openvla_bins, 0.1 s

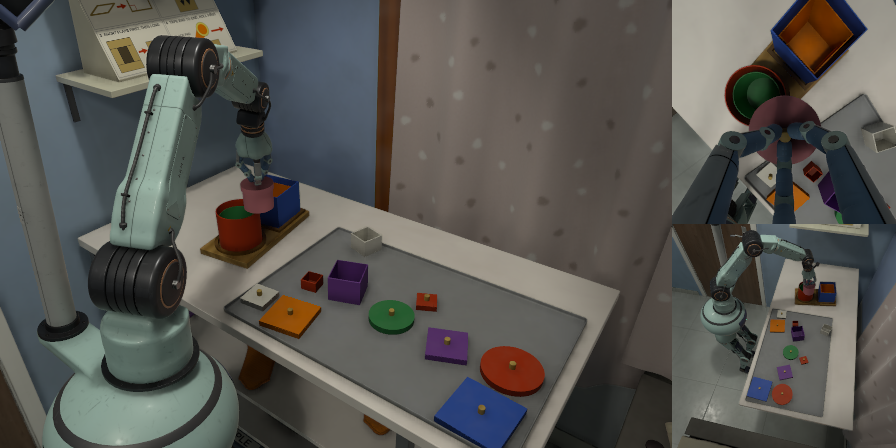R -217 -124 1455, -5 73 68, 97 20 -15, 8, tips 0 -11 147, 12 6 147, -9 6 145. Base. Camera 862, -2 -86 -51

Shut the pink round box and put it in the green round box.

113 127 132 128 127 128 0 128 128 128 128 128 128 128 128 128 128 128 128
